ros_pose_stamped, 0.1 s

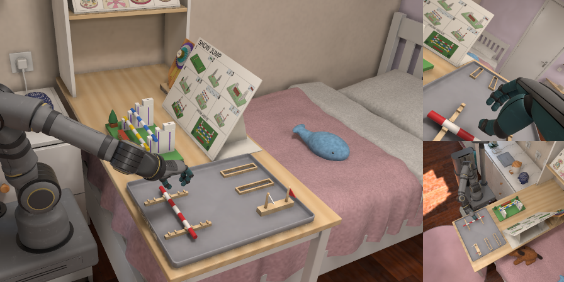R 371 -155 95, 23 26 -94, 97 -10 21, 24, tips 12 21 104, 20 58 105, 5 58 105. Base. Camera -56 -993 796, 46 73 -52, 87 -49 7
pose: {position: {x: 0.3713, y: -0.1547, z: 0.0949}, orientation: {x: -0.721, y: -0.670, z: -0.174, w: 0.017}}
gripper: {position: 0.0238}
thumb: {thumb_x: 0.0125, thumb_y: 0.0214, thumb_z: 0.1041}
index: {index_x: 0.0202, index_y: 0.0579, index_z: 0.1049}
middle: {middle_x: 0.0054, middle_y: 0.0577, middle_z: 0.1052}
base: {forward: 0.0000, left: 0.0000, turn_left: 0.000}

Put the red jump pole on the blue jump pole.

pose: {position: {x: 0.3540, y: -0.1775, z: 0.0793}, orientation: {x: -0.704, y: -0.687, z: -0.170, w: -0.058}}
gripper: {position: 0.0241}
thumb: {thumb_x: 0.0126, thumb_y: 0.0209, thumb_z: 0.1041}
base: {forward: 0.0001, left: -0.0001, turn_left: 0.000}
